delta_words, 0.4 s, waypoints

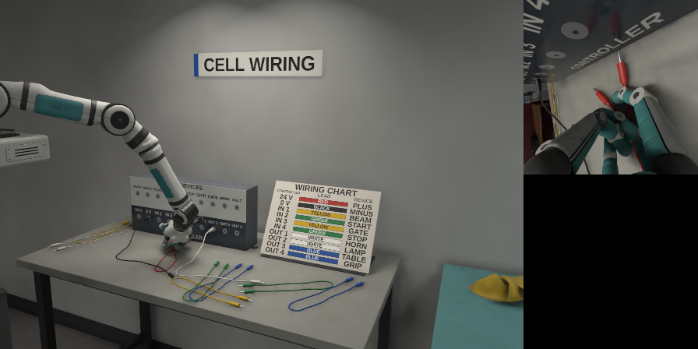R -351 627 1655, -33 70 63, -25 58 -78, 24, tips 0 29 98, 17 -7 146, -7 -11 122, -12 14 147, -26 -8 109. Base. Camera 643, 0 20 98, 100 -1 0

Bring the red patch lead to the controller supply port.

R left 1 up 14 tipaway 0 open 6t500499502i509507502m498498496r504510502l500500500 B500500500
